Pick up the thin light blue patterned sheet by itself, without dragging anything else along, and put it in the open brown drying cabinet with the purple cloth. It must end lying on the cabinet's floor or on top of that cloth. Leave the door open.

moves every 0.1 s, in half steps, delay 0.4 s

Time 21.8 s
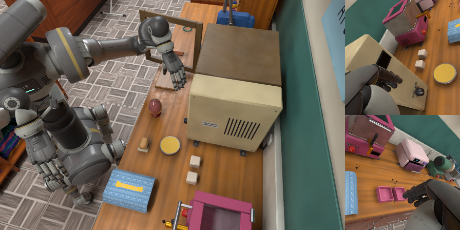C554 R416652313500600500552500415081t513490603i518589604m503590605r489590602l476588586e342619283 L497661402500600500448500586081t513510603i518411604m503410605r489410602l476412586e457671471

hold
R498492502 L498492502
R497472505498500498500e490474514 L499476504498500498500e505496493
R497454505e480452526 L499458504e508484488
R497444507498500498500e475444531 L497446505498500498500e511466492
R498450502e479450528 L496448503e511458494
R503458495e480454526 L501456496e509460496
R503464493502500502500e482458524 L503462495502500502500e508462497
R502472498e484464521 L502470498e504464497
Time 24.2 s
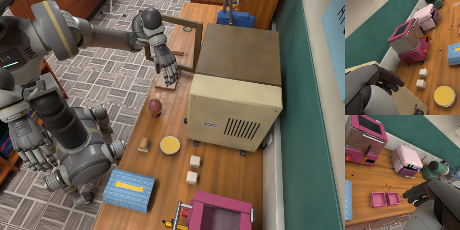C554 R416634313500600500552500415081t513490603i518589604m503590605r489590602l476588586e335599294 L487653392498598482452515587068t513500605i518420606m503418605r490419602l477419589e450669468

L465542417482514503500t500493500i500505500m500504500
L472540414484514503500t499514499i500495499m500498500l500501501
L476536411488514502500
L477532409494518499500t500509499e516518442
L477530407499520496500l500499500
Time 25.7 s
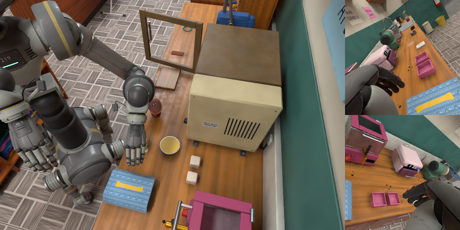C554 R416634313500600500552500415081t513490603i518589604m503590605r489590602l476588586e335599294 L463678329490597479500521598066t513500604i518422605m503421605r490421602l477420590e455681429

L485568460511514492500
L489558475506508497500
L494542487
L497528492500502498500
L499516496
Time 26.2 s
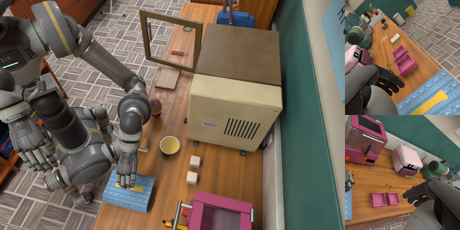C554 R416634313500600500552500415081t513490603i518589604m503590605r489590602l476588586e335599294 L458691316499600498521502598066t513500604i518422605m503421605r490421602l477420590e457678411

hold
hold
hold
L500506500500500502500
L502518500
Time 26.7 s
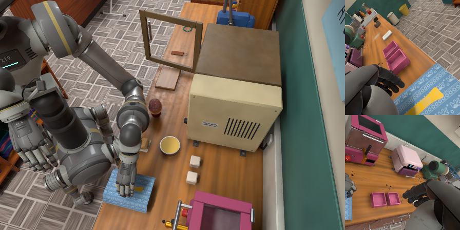C554 R416634313500600500552500415081t513490603i518589604m503590605r489590602l476588586e335599294 L457699313501600500524500597066t513500604i518422605m503421605r490421602l477421590e455680408

L502528500
L502530500
L500524500
L500514500
L500506500
L500508500
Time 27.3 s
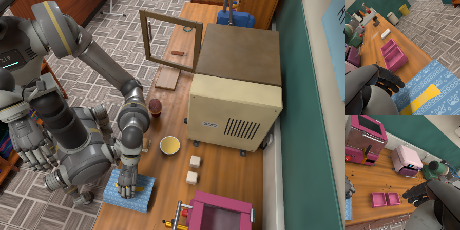C554 R416634313500600500552500415081t513490603i518589604m503590605r489590602l476588586e335599294 L457704313500600500524500597066t513500604i518422605m503421605r490421602l477421590e454681409

hold
L500508500
hold
hold
hold
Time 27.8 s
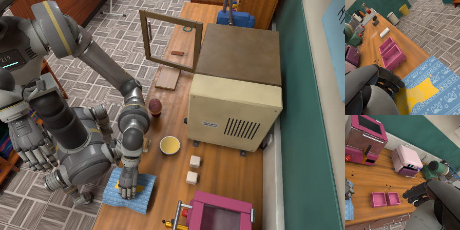C554 R416634313500600500552500415081t513490603i518589604m503590605r489590602l476588586e335599294 L457706313500600499524501597066t513500604i518422605m504422605r490421602l477421590e453681409

hold
Lt500496500i500504500m500504501r500503500l500504501
Lt500494500i500505500m500505500r500505500l500505502
Li500505500r500505500l500505501
L500510502t500494500i500505500m500505500r500505500l500504500
Lt500494500i500505500m500505500r500505500
Lt500493500i500505500m500505500r500505500l499504500
Lt500493500i500505500m500505500r500505500l499505500
Li500506500m500505500r500505500
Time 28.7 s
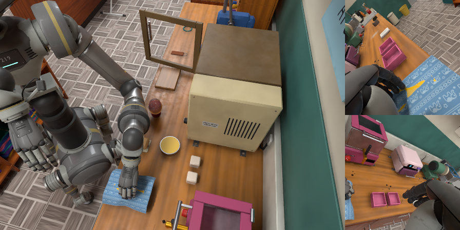C554 R416634313500600500552500415081t513490603i518589604m503590605r489590602l476588586e335600294 L457706313500600499524501597060t513498604i518426605m504425605r490425602l477427592e453681409

Lt500493500r500505500l500505500
L500508502i500505500m500504500r500505500l500505500
Lt500493500i500505500m500504500r500505500l500505500
Lt500493500i500505500m500504500r500505500l500505500
Li500505500m500504500r500505500l500505500
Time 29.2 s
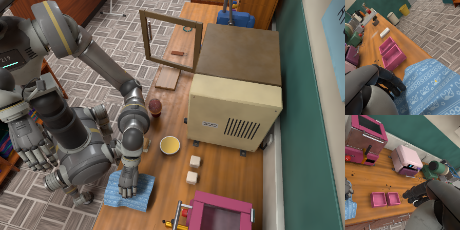C554 R416634313500600500552500415081t513490603i518589604m503590605r489590602l476588586e335599294 L457706313500600499524501597052t512495604i517430605m504431605r490433602l477433592e453681409

L500510500t501494500i500505500m500504500r500505500l500505500
Li500505500m500504500r500505500l500505500
Lt501495500m500504500r500505500l500505500
L500510502t500495500i500505500m500504500r500505500l500505500
Lt500494500m500504500r500505500l500505500
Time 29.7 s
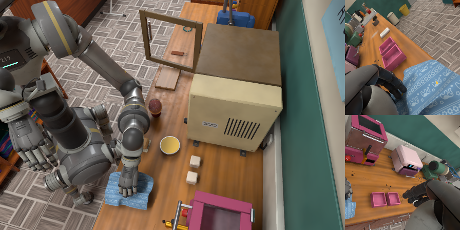C554 R416634313500600500552500415081t513490603i518589604m503590605r489590602l476588586e335599294 L457706313500600499524501597042t512489604i517433605m504436605r490440602l477441592e453681409

Li500505500m500504500r500505500l500505500
Lt500494500i500505500m500504500r500505500l500505500
Li500505500m500504501r500505500l500505500
Lt501494500i500505500m500504501r500505500l500505500
L500510502t501494500i500506500m500504500r500505500l500506500
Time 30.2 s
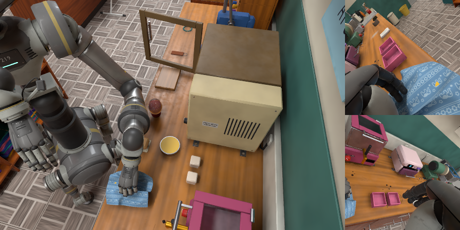C554 R416634313500600500552500415081t513490603i518589604m503590605r489590602l476588586e335599294 L457706313500600499524501597034t512486604i517436605m504442605r490448602l477448592e453681409

Lt501494500i500506500m500505500r500505500l500506500
Lt500494500i500506500m500505500r500505500
Lt500493500i500507500m500505500r500505500
Lt500494500i500508499m500505500r500504500
L501510504t500494500i500505499m500505500l500501500
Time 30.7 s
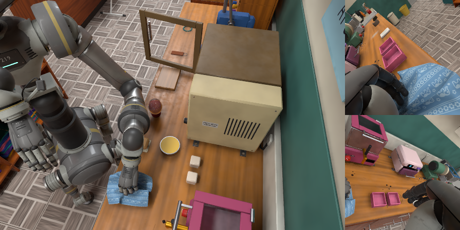C554 R416634313500600500552500415081t513490603i518589604m503590605r489590602l476588586e335599294 L457706312500600499524501597023t512481605i517441606m504449605r490456602l476457592e453681409

Lt500494500i500503499m500505500
Lt500494500m500505500
Lt500494500m500505500
Lt500493500m500504500
Lt500492499
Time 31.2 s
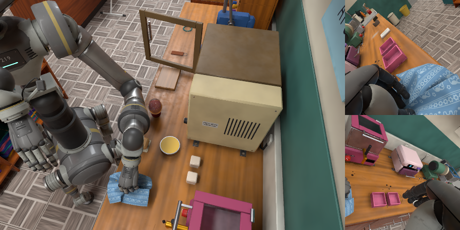C554 R416634313500600500552500415081t513490603i518589604m503590605r489590602l476588586e335599294 L457706313500600499523501597009t513473605i517447605m504456605r490461603l477460592e453681409

Lt500491499
Lt500490499
Lt502479492i500508498m500505497r500498500l500498500
L500510498t504464481i499517494m501510494r500499500
Lt507454470i499523490m501514491r500501500l500500499
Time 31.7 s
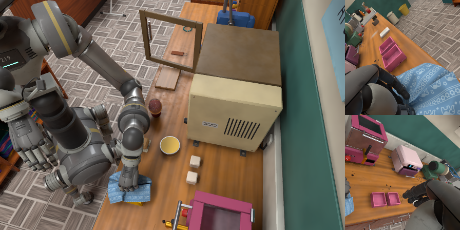C554 R416634313500600500552500415081t513490603i518589604m503590605r489590602l476588586e335599294 L457706313500600500523500597004t513470606i517446605m504461606r490461602l477460592e453681409

L500506500t505460473m502513493l500501500
Lm502511493
hold
L498506500
hold
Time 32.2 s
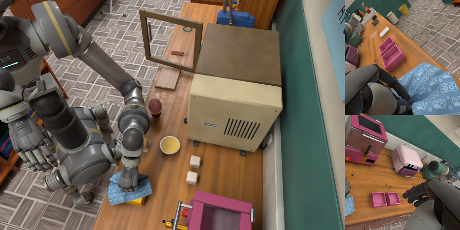C554 R416634313500600500552500415081t513490603i518589604m503590605r489590602l476588586e335600294 L457706313500600500524500597000t514462604i517450605m503463605r490461603l477459591e453681409

L500500500
L500496500m501506496
L498488500
L498474500t504465475
L500458500
L502440502
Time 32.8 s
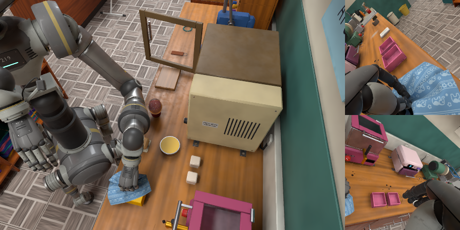C554 R416634313500600500552500415081t513490603i518589604m503590605r489590602l476588586e335599294 L457706313500600500524500597000t515459604i518448605m504468602r490462602l477460592e453681409

L503424506
L505410517
L507408527500500502500
L510424531
L509450527
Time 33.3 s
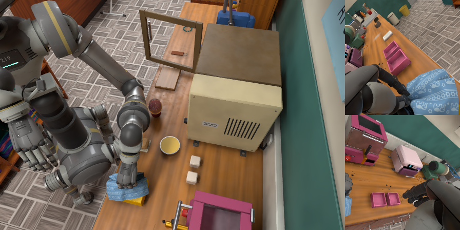C554 R416634313500600500552500415081t513490603i518589604m503590605r489590602l476588586e335599294 L457695313500600500524500597000t515456603i518446606m505470600r490462602l477460592e457677407

L505478515
L501492504
L500500500
hold
hold
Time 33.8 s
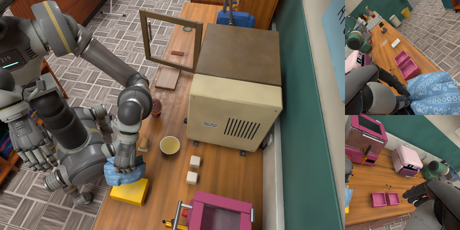C554 R416634313500600500552500415081t513490603i518589604m503590605r489590602l476588586e335599294 L459676320499600500523500597000t515456603i518446606m505470600r490462602l477460592e462672408

hold
hold
hold
hold
hold
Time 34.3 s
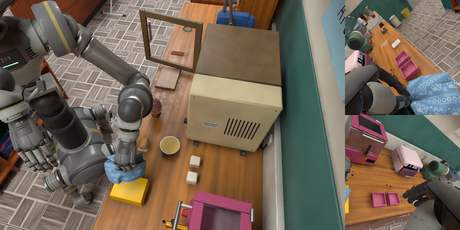C554 R416634313500600500552500415081t513490603i518589604m503590605r489590602l476588586e335599294 L459675320499600500523500597000t515456603i518446606m505470600r490462602l477460592e462672408

L500500502500498500500
L505498515496492499500
L512496532491484497500
L519494549489476498500
L523492559487472498500i498525489
L524492565485468497500e488518581
L526494566485468497500e480518583
L527496568485468497500e476514582
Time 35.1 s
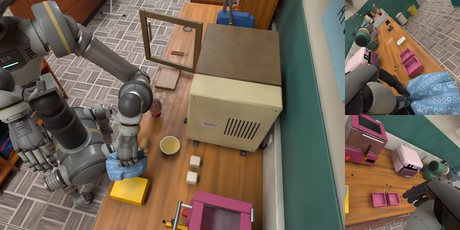C554 R416634313500600500552500415081t513490603i518589604m503590605r489590602l476588586e335599294 L461675325500600496515504599000t515456603i518446606m505470600r490462602l477460592e463673413

L529494568485468497500
L529496570487466496500m500502499
L529496572487466496500
L530498574487468494500
L532498576489468494500
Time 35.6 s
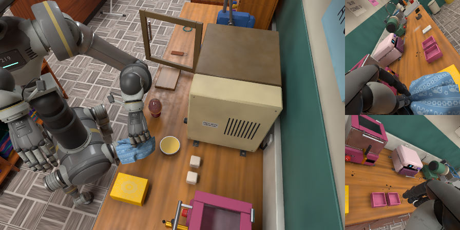C554 R416634313500600500552500415081t513490603i518589604m503590605r489590602l476588586e335599294 L468673342506598483486518597000t515455603i519446606m505470600r490462602l477460592e459677435

L535500579489466496500
L535500583489466494500e423524548
L536502587489466494500
L538504589489466494500
L543506590491468494500
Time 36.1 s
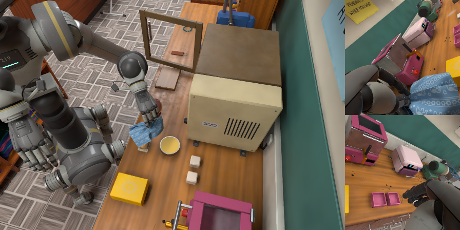C554 R416634313500600500552500415081t513490603i518589604m503590605r489590602l476588586e335600294 L477672362517595474458531586000t515455603i520446606m504470600r490462602l477460592e447681455

L543506592493468493500
L543508594493470495500
L543510594495470495500
L545512593495472495500
L547512591497472492500
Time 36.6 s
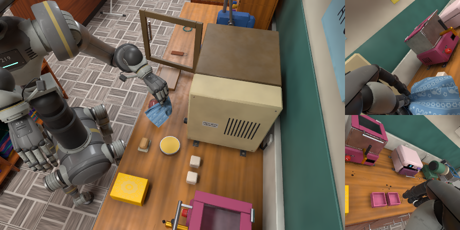C554 R416634313500600500552500415081t513490603i518589604m503590605r489590602l476588586e335599294 L488672386531591472437542565000t515455602i520446606m504470601r490462602l477460592e426686466

L549512589497472492500
L552512584497472494500
L565514576497474494500
L577516563495476495500
L589516543497478494500
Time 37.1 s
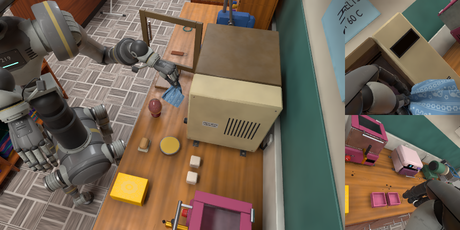C554 R416634313500600500552500415081t513490603i518589604m503590605r489590602l476588586e335599294 L501675411543588477424548544000t515454602i520446606m504470601r490462602l477460592e411686472

L596516525497482494500
L600516504499486494500
L602516490499488494500
L600516480499490494500
L599518476499492496500
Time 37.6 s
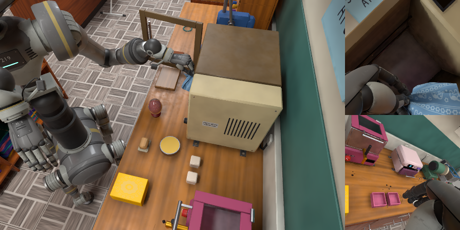C554 R416634313500600500552500415081t513490603i518589604m503590605r489590602l476588586e335599294 L521679428551585484419553525000t515454602i520446606m504470601r490462602l477460592e413688469

L593532475499494496500
L583546477499494496500
L560558483
L536562487502498498500
L517558493
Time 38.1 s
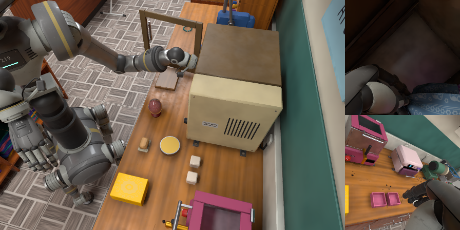C554 R416634313500600500552500415081t513490603i518589604m503590605r489590602l476588586e335599294 L548684425556582488419557516000t515454602i520446606m504470601r490462602l477460592e433688457

L506550497
L502538500
L500526500
L500512498
hold
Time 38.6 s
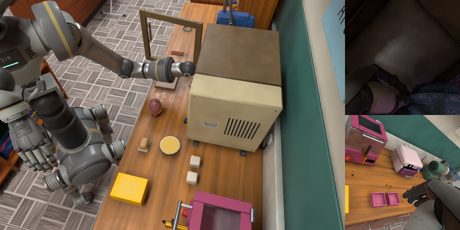C554 R416634313500600500552500415081t513490603i518589604m503590605r489590602l476588586e335599294 L560700422557581490420558515000t515454602i520446606m504470601r490462602l477460592e441687448

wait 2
Lt504470477i497525489r500499500
Lt502482488i497516493m499493502r499492501l498494501
Lt499510500i498500498m499480504r498481501l497481502
Lt499532503i500488499m499464506r499476500l499474500
Lt499534503i499486500m499464506r500478499
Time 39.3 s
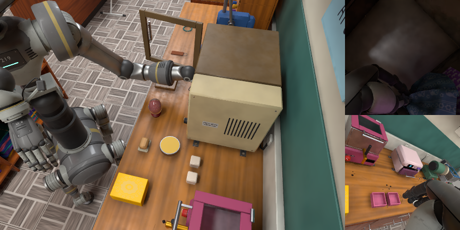C554 R416634313500600500552500415081t513490603i518589604m503590605r489590602l476588586e335599294 L560704421557581490420558515000t515454602i520446606m504470601r490462602l477460592e441688447

Lt497538501m501472502r501487499
Lt499516499i500495500m500490499r501493499l502493499
Lt500504499m500498499
L498496502t500497500m500502500
L492478503m500502500
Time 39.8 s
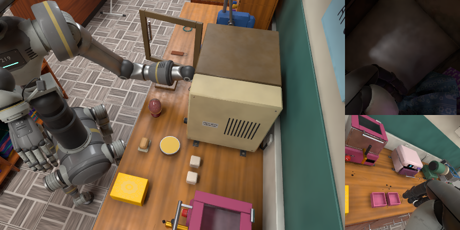C554 R416634313500600500552500415081t513490603i518589604m503590605r489590602l476588586e335599294 L560703421557581490420558515040t513485605i517433605m503433606r489435602l476434592e441688447

L483458505
L465440508
L447430512
L428440517
L416458521
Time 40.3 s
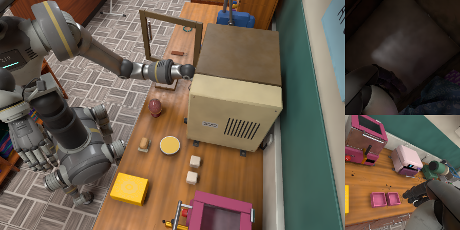C554 R416634313500600500552500415081t513490603i518589604m503590605r489590602l476588586e335599294 L558699422557581490420558515045t513489604i518432605m504432605r489432602l477430592e439688448

L409472523
L407482523
L405486523
L407488523
L420490519
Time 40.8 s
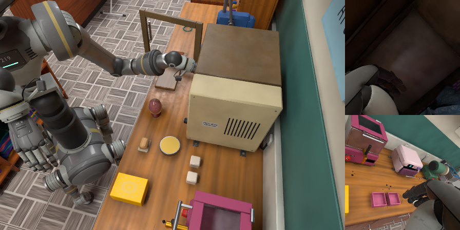C554 R416634313500600500552500415081t513490603i518589604m503590605r489590602l476588586e335599294 L541685426558581490420558515044t513489604i518432605m503432605r489432602l477430592e429691455

L436492516
L453494511
L467496508
L483498505
hold
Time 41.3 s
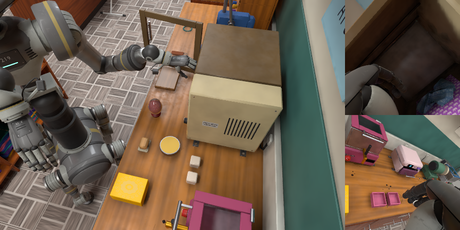C554 R416634313500600500552500415081t513490603i518589604m503590605r489590602l476588586e335599294 L516682432558581490420559515044t513489604i518432605m503432605r489432602l477430592e405693462

hold
hold
hold
hold
hold
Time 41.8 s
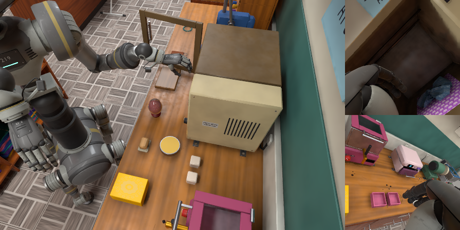C554 R416634313500600500552500415081t513490603i518589604m503590605r489590602l476588586e335599294 L511681434557581490420558515044t513489604i518432605m503432605r489432602l477430592e400692464

hold
hold
hold
hold
hold
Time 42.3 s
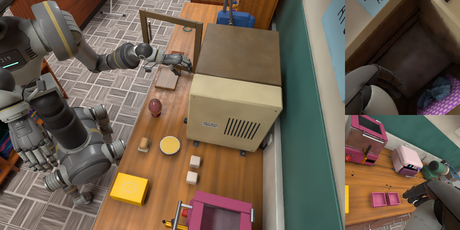C554 R416634313500600500552500415081t513490603i518589604m503590605r489590602l476588586e335599294 L511681434557581490420558515044t513489604i518432605m503432605r489432602l477430592e400692464

hold
hold
hold
hold
hold
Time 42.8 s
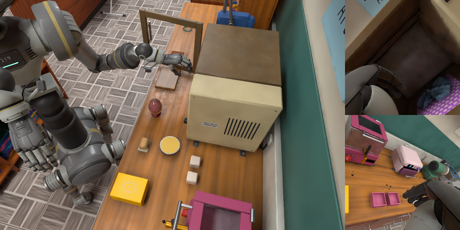C554 R416634313500600500552500415081t513490603i518589604m503590605r489590602l476588586e335599294 L511681434557581490420558515044t513489604i518432605m503432605r489432602l477430592e400692464

done
